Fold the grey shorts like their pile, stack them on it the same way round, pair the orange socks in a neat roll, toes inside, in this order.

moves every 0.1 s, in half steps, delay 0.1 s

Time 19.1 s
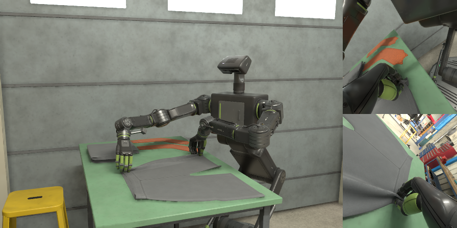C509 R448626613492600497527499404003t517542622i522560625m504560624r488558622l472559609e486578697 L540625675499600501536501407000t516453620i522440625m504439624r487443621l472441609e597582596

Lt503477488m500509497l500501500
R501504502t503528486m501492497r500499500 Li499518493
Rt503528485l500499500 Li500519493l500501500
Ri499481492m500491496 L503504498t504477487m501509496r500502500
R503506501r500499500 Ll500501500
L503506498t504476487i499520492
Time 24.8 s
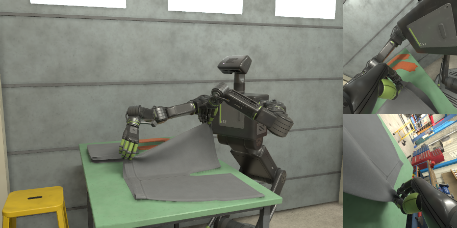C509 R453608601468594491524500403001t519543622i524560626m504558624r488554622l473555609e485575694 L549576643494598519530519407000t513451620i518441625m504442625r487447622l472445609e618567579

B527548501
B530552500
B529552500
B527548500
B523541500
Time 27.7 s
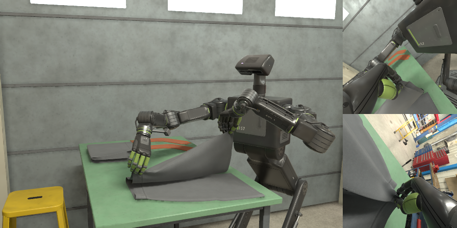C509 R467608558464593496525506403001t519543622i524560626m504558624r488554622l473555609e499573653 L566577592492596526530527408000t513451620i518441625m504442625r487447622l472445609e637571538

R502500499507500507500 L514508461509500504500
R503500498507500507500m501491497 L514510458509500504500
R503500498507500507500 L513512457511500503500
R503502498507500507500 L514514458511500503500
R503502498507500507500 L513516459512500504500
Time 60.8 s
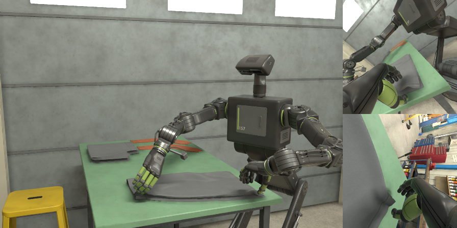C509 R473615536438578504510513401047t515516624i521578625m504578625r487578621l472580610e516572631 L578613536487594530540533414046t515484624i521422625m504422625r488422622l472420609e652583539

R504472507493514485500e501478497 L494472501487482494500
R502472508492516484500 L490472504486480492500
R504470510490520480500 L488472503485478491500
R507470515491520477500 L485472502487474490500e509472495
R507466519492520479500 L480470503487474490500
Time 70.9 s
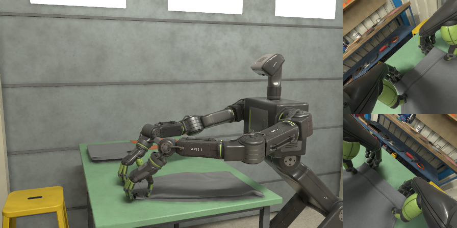C509 R460625573506599490413500451039t516520624i521573625m504574625r488573621l473575610e527580649 L470625540499599510600500509039t514481624i521427625m504426625r488427622l473425609e569575521

R502508503t502532490i499484496m500492498r500496500l500496500 L504510502t504464488i499518495m500510497r500504500l500504500
R502508503t502531489i499484495m500490497r500496500l500496500 L504508502i499516495m501510497r500505500l500505500
R505504504t501518493i500489497m500492498r500495500l500495500 L506506501501500502500t502485495i500510498m501508499r500506500l500506500
Rt500507498i500492498r500495500l500495500 L508504502t501493499i500507499m500505500r500505500l500505500
R506504506t499502500i500493499m500495500r500495500l500495500 L508506505t500495499i500506499r500504500l500505500
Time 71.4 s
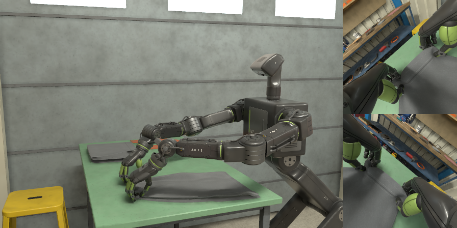C509 R460626573505599490413500451003t518546618i521561623m504565623r487566621l472567610e527581651 L470626540498599511600501508005t517457619i521439624m505434624r488435622l473433609e570576520

R505506504t499501501i500494499r500496500l500496500 L507508503t500497500i500506499m500505500r500504500l500505500
R505508504t499501501r500497500 L507510503t500499500i500505499m500504500r500504500
R508508505t499503500i500494499m501496500r500497500l500497500 L508510502t500497500i500506499m500505500
Ri499494499m501496500 Lt500495499i500507498m500505499r500503500l500502500
R506510506t500506498i499492498m500495499r500498500l500498500 L507512500t500492498i500509498m500506499
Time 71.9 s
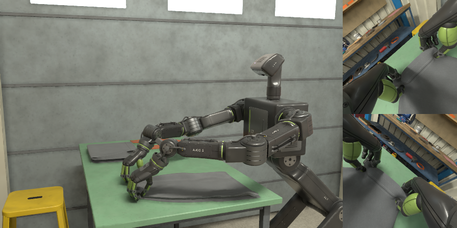C509 R461626574505599490413499450002t517544620i521560624m504563624r487560622l472562610e527582652 L471625540498599511600501508005t517458621i521439625m504436625r487440622l472439609e571576519

Rt500509496i499490497m500494498r500498500l500498500 L507512500t501488495i499511496m500507498r500502500l500502500
R506510506t501513494i500488496m500493498 L508512502t501484493i499514495m500508497r500502500
R506510506t501517492i500486495m500492498 Lt501481491i499516494m500509497l500501500
R506510506t502519491i499485494m500491497r500499500l500499500 L507512500t502479490i499517494m501510497
R506510506t502520490i499484494m501491497r500498500l500498500 L508512502t502478489i499518493r500501500l500501500
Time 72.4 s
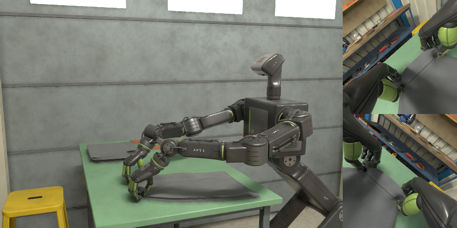C509 R462626574505599490413499450000t517546620i521559624m504561624r488558622l472559610e527582653 L472625541498599511600501508003t517457621i521439625m504438625r487443622l472441609e571576519

R506510506t502520489i499483493m501490497r500498500 L510512501t502477488i499519492m501510496r500502500l500502500
R506510506t502521489i499482493r500498500l500498500 Li499520492m500511496
Rr500498500 L507512500
R505512504i499481493m500490496 L507512500t502477487
Rt502522488m501489496l501499500 Li500521492r500501500l500501500
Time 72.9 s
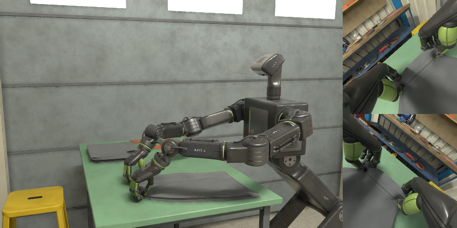C509 R463626574505599490413499450000t517547620i521559625m504560625r487554622l472557610e526583653 L473625541498599511600501508002t517456621i520439625m504440624r487445622l472443609e572576518

R503510505m501489496r500499500
Ri498481492m501489496r500499500l500498500
Rt502523488r500498500 Lt502476488
Ri498480492
Lt502476487m501510496r500501500
Rt501523487m500488495l500499500 Lt502476487i499522491m501511496l500501500
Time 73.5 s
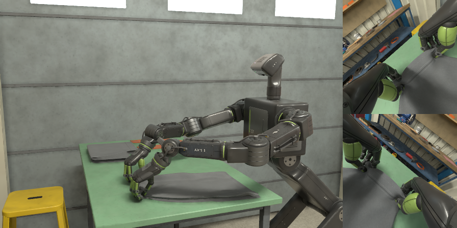C509 R463626574505599490413499450000t519547621i525557626m504558625r488552622l472554610e526583653 L473625541498599511600501508001t517456621i521439626m504440625r487446622l472444609e572576518

Rt501524487r500499500 L504512500
hold
Lt502475487
Rl501499500
R503508505i494480491 L504510500
R503500505 L504502500499500498500
R504490507501500502500 L507492500498500501500i500523491r500501500
R504478507499500503500 L507480500l500501500
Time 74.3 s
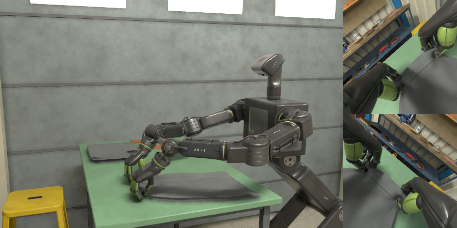C509 R463625574505599490413499450000t516548621i521558626m503558625r488551622l473553610e526583654 L473625541498599511600501508000t517455621i520438626m505442625r487447622l472445609e573576518

R506468506498500504500i499478491r500499500 L508470502498500504500m500509496
R508460505499500506500m502489495 L509462504t503475486i501524491
R510460505499500506500m502489495 L509460504499498506500
R510458505499500506500t501525486m501490496l500499500 L509456504499498506500t502474486r500501500
R510458505499500506500 L512456504499500506500i492519492m500510496l500501500
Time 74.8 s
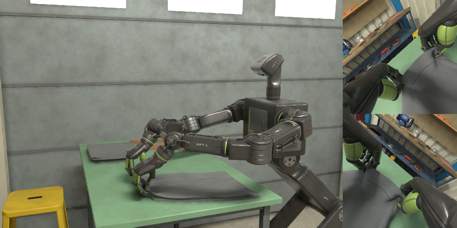C509 R464617575501599489413495450000t519547621i526556626m504556625r488550622l473553610e525581658 L474617541494599509599505509000t516454621i529444625m504443624r487448622l472446609e575573514

R513456506499500506500m500490495r500499500 L513456506499500506500
R516456507498500504500m501490495 L515456505499500506500i493519492r500501500l501502500
R517454508499500506500 L518454506498500504500t506476487i496522491
R520454509499500506500 L519454507498500504500i495521491m502512495r500501500
R521454508499500506500 L521454508497500507500t505476486i491517492r500501500l500501500e515480486
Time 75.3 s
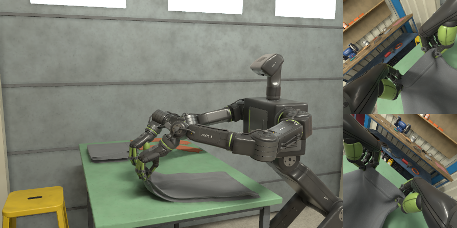C509 R468605576495599487414490450000t519547621i526557626m504555625r488549622l473552610e523578663 L478605542489599508599510508000t514452620i528447625m503442626r487449622l473448609e578569511

R522458510499500506500 L522456510497500507500m501513494r500502500e513480487
R522460510499500506500 L524458509499500506500t509476487i498521491e512482488
R523464511498500504500e494486513 L524462509498500504500
R525462510498500504500 L525464506498500504500
R523464511499500506500 L524466509499500506500i500522490m502516492l500501500
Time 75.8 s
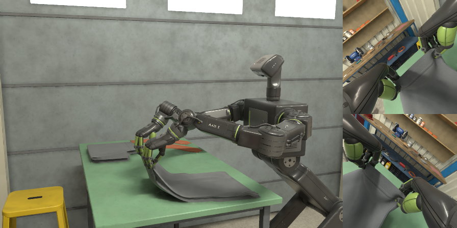C509 R474595577491598485415484450000t519547621i526557626m504555625r488549622l473552610e522575667 L483595544484599505598516508000t507452620i519444626m502440628r487451622l473449609e583564507

R523472511500500504500 L524472509499500506500
R522472510500500504500 L524470509
R522474510498502504500 L523474507499500503500t511476487
R521478508498500504500 L521478508499500503500
R520482509 L520482509499500503500
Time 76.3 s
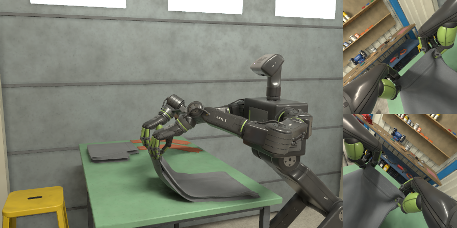C509 R479587579486598484415480451000t519547621i526557626m504555625r488549622l473552610e522574670 L489588546480598505598520508000t508451620i523446626m502440627r487451622l472449609e587562504

R516484507501500502500 L516482507
R510490505 L509488504498500501500
R505496504500500500500
hold
hold
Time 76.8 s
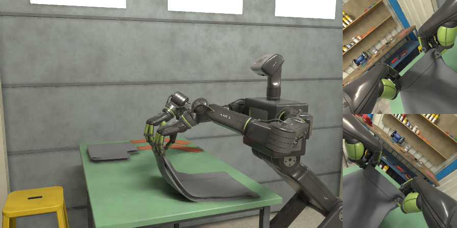C509 R482585580485598484415479451000t519547621i526557626m504555625r488549622l473552610e521573671 L492585547478598504597521508000t508451620i523446626m502440627r487451622l472449609e588561504

hold
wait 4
B499500500
B493500500
L504496502 B482499500
B469499500
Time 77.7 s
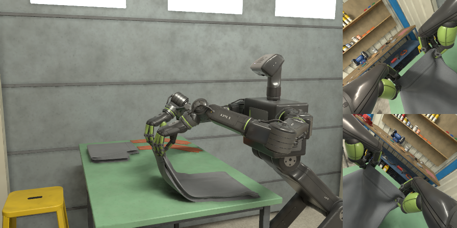C509 R484586581486598484415480451000t519547621i526557626m504555625r488549622l473552610e525573672 L494586548479598504598521508000t508451620i523446626m502440627r487451622l472449609e591561505

B458499501
B449498501
B442498501
B438498500
B436498500
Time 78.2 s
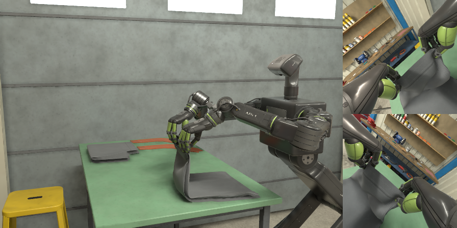C509 R512585590485598484416479451000t519547621i526557626m504555625r488549622l473552610e552573680 L522585556478598504597521508000t508451620i523446626m502440627r487451622l472449609e618561513

B437497501
B439498501
B445498501
B453498500
B463499501
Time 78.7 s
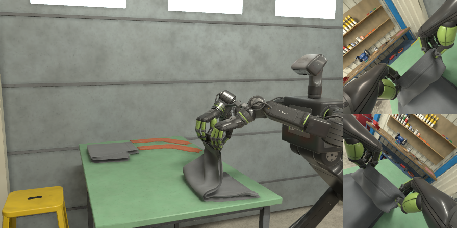C509 R543585599485597484416479450000t519547621i526557626m504555625r488549622l473552610e581573690 L553585566478598504597521508000t508451620i523446626m502440627r487451622l472449609e648561523

B474499500
B487499500
hold
hold
R498500501
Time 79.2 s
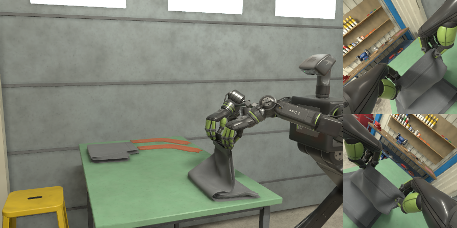C509 R548585601485598484416479450000t519547621i526557626m504555625r488549622l473552610e588573692 L559585568479598504597521508000t508451620i523446626m502440627r487451622l472449609e655561526

hold
hold
hold
hold
hold
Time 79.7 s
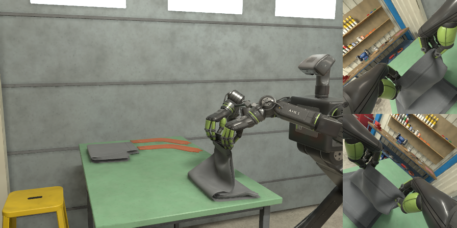C509 R549585601485598484416479450000t519547621i526557626m504555625r488549622l473552610e588573692 L559585568478598504597521508000t508451620i523446626m502440627r487451622l472449609e655561526

hold
hold
R509500504499500506500 L510500505498500504500
R516504507496500509500 L516504507496500509500
R520508509497500511500 L520508509497500511500
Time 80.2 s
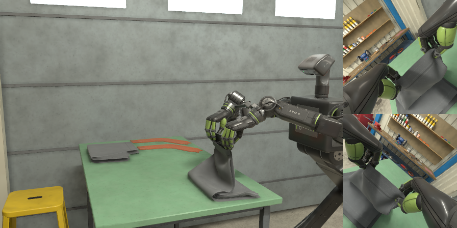C509 R550586601482597483417476451000t519547621i526557626m504555625r488549622l473552610e588574693 L560586569475597502597524508000t508451620i523446626m502440627r487451622l472449609e657562525

R522510510496500512500 L521510511497500514500
R524512509494500513500 L523512511495502515500
R527516509495502515500 L525516510495502515500
R527518509496502517500 L526518512496502517500
R527522509494500518500 L526520512494500518500
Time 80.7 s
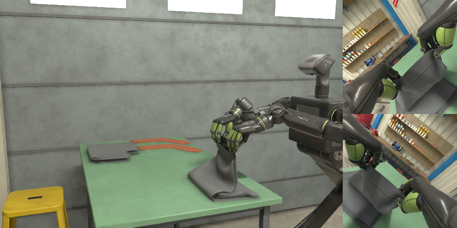C509 R556590603469593479420462453000t519547621i526557626m504555625r488549622l473552610e589581698 L566590571462593499592538506000t508451620i523446626m502440627r487451622l472449609e663567521

R527524509494500518500 L526522512494500518500
R527526509494500518500 L526526512494502518500
R527530509495500515500 L527530509495500515500
R527534509495500515500 L528534511495500515500
R525538510495500515500e512530516 L525538510495500515500
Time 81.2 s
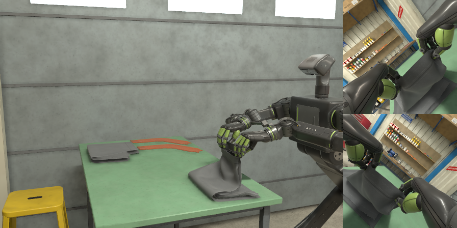C509 R563598605455585474428448455000t519547621i526557626m504554625r488549622l473552610e592590703 L572598573448585495585552504000t508451620i523446626m502440627r487451622l472449609e670575519

R524540509496500517500 L525540510495500515500
R521538508496500517500 L521538508495500515500e519530500
R520538509495500515500 L520536506495500515500e519526500
R517536508496500512500 L519536507496502512500
R515534505496500509500 L516534507497502511500
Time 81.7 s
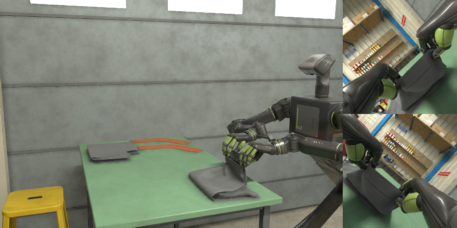C509 R568608607444577470436436457000t519548621i526557626m504554625r488549622l473552610e596598707 L577608575437577492577563501000t508450620i523446626m502440627r487451622l472449609e675583519

R512532504498500508500 L513532506496500509500
R510530505498500508500 L510528505496498509500
R508526505498500508500 L509526504498500508500
R508524505497502507500e508514505 L507524503497500507500
R507520503497500507500 L507522503497500507500
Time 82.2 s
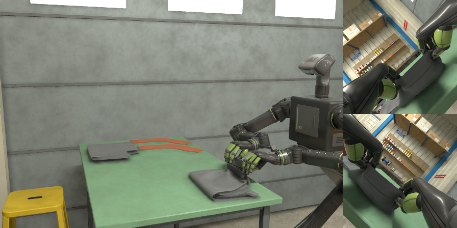C509 R570616607438572468440431459000t519548621i526557626m504554625r488549622l473552610e599604709 L580616575431572490572569499000t509450620i523446626m502440627r487451622l472449609e678590520

R507518503499500506500 L505516504499500506500
R504512502499500503500 L504510502
R501502502
hold
L501498502
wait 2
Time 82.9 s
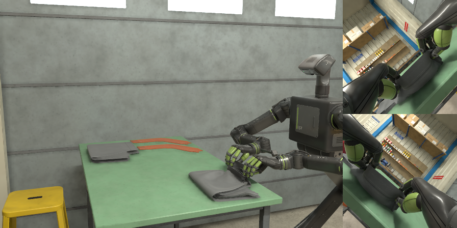C509 R571619608436570468442429460000t519548621i526557626m504554625r488549622l473552610e600606709 L580619576429570489570571499000t509450620i523446626m502440627r487451622l472449609e679592521

R502500503t500521489i493481492m500492496r500501500 Lt510480490i497517492m502514493l500499500
R502500503501500497500t498509496i494488495m500496498r500503500l499503500 L504498502501500497500t508493498i497509496m502510495r500497500l500497500
R505500504501500494500t497491503i498500499m500504500r500510500l500507500 L506498501501500494500t506511503i497497499m502502497r500489500l500490500
R505498504501500494500t499488503i501500499m500502499r500506500l500505500 L507498500501500494500t505514504i498495500m502502498r500491500
R508498505501500494500t499481503i500505499m500507499r500510500l500506500 L508496502501500494500t507521505i498491500m501497498r500490500l500491500
R508498505501500494500t499486502i500505500m500504500r500504500l500506500 L509496504501500494500t506515503i498494500m500498499r500496500l500496500
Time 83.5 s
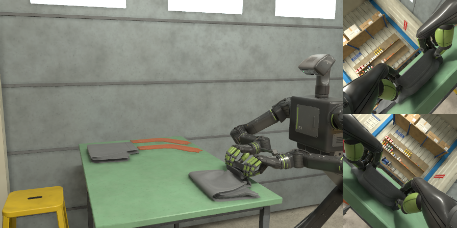C509 R571619608439573468440432459005t515539624i521558625m504559625r488557621l473557610e600606710 L581619576432573490573568500004t513461623i522442625m504441626r487442622l472440609e679591520

R508498505502500496500t500490501i500509500m501508500r500508500l500509500 L509496504501500494500t502511501i498492500m500493499r500493500l500493500
R510498505502502496500t500499500i500503500m500501500r500503500l500505500 L509498504501500494500t499501500i500499500m500498500r500498500l500497500
R510496505501502494500t500497499i500505500m500505500r500507500l500508500 L510498505501500494500t498503499i501495500m500494500r500494500l500493500
R512498504500500493500t500500499i499500500m500500501r500502500l500503500 L510496505501500494500t499499500i501499500m500498501r500498500l500498500
R513498506502500492500t500496500i500503500m500504500r500505500l500505500 L512496504500500493500t500503500i500496500m500495500r500495500l500495500e498486497
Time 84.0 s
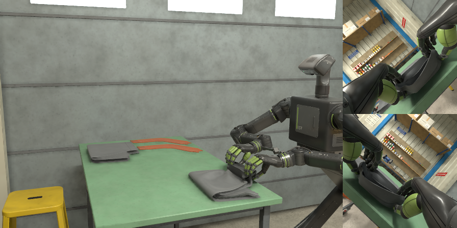C509 R574619609442576470436435458025t515527624i521567625m504567625r487567621l472569610e600606709 L584619576436576491577564501025t515473624i521434625m504434625r487434622l472431610e680589520

R514498508504500491500t500499500i500501500m500501500r500502500l500502500 L515496505502500492500t500501500i500499500m500499500r500498500l500499500
R516496507504500491500t500497500i500503500m500503499r500503500l500503500 L516496507504500491500t500503500i500497500m500497500r500496500l500496500
R519496507503500489500t500499500i500501500m500501500r500501500 L519498507504500488500t500501500i500499500m500499500r500499500l500499500
R520496506503498489500t500497500i500503500m500503500r500503500l500503500 L520496506503500489500t500503500i500497500m500497500r500497500l500497500
R521496508503500489500t500498500i500502500m500501500r500501500l500501500 L521496508503500489500t500501500i500499500m500499500r500499500l500499500
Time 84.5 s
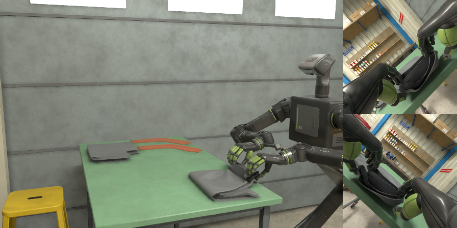C509 R578619611450582472431443456030t515524624i521569625m504570625r487570622l472572610e600605709 L588619578443582493582557502030t515476625i521430625m504430625r487430622l472428610e680586518

R521496511503500489500t500497500i500503500m500503500r500502500l500502500e495492496 L521496508503500489500t500503500i500497500m500497500r500497500l500497500
R522496510504500488500m500501500 L521496508503500489500t500501500i500499500m500499500r500499500l500499500
R520496509505500490500t500497500i500502500m500502500r500502500l500503500 L520496506503500489500t500503500i500497500m500497500r500498500l500497500
R519496507504500491500t500498500 L519496507503500489500t500501500i500499500m500499500r500499500l500499500
R516496507503500489500t500497500i500503500m500503500r500503500l500503499 L516496507504500488500t500503500i500497500m500497500r500497500l500497500
